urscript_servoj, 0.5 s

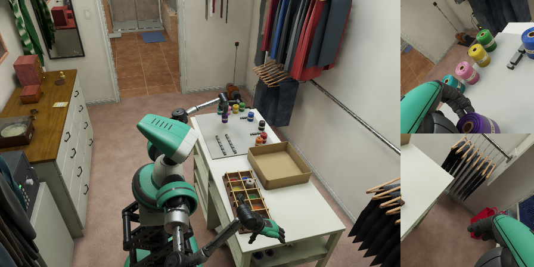R joints -60 77 117 108 97 -95 6, 378 -491 285, 0 0 -100, 100 0 0, 96, tips 15 -12 123, 21 106 124, 4 106 125, -13 107 122, -28 104 102. L joints 102 66 -76 60 51 -82 59, 589 639 123, 0 0 -100, -39 -92 0, 35, tips 15 -20 125, 24 -70 125, 6 -71 125, -10 -41 62, -21 -40 56. Torso joints 166. Base. Camera -29 -1063 1293, 19 78 -60, 97 -24 0
servoj([-1.0551, 1.3395, 2.0433, 1.8838, 1.6857, -1.6624, 0.1065]) # right
rq_move(0) # right
set_thumb([0.015, -0.012, 0.123]) # right
set_index([0.021, 0.106, 0.124]) # right
set_middle([0.004, 0.106, 0.125]) # right
set_ring([-0.013, 0.107, 0.122]) # right
set_little([-0.028, 0.104, 0.102]) # right
servoj([1.7791, 1.1597, -1.3239, 1.0469, 0.8893, -1.4266, 1.0353]) # left
rq_move(162) # left
set_thumb([0.015, -0.020, 0.125]) # left
set_index([0.024, -0.070, 0.125]) # left
set_middle([0.006, -0.071, 0.125]) # left
set_ring([-0.010, -0.041, 0.062]) # left
set_little([-0.021, -0.040, 0.056]) # left
set_torso([0.166])
set_base([0.000, 0.000, 0.0000])

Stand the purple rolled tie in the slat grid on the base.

servoj([-1.0557, 1.3385, 2.0423, 1.8846, 1.6858, -1.6610, 0.1062]) # right
servoj([1.8104, 1.2550, -1.2660, 1.5170, 0.9667, -1.5916, 1.0618]) # left
rq_move(171) # left
set_thumb([0.015, -0.023, 0.124]) # left
set_index([0.023, -0.069, 0.126]) # left
set_middle([0.006, -0.069, 0.125]) # left
set_ring([-0.010, -0.041, 0.064]) # left
set_little([-0.021, -0.040, 0.058]) # left
set_base([0.000, 0.000, -0.0001])
